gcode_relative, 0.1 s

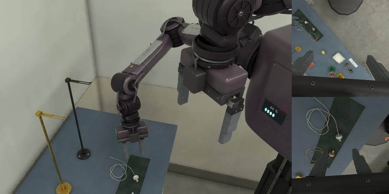R 354 -363 137, 4 24 -97, -97 25 2, 48. L 373 -41 593, 0 0 -100, 0 100 0, 110. Camera 651 220 927, -40 -67 -62, -86 51 1

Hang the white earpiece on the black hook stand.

T1 G91 G1 X2.2 Y2.0 Z-18.6 A0.0 B-0.1 C1.6 S48.4
T2 G91 G1 X0.2 Y0.5 Z0.0
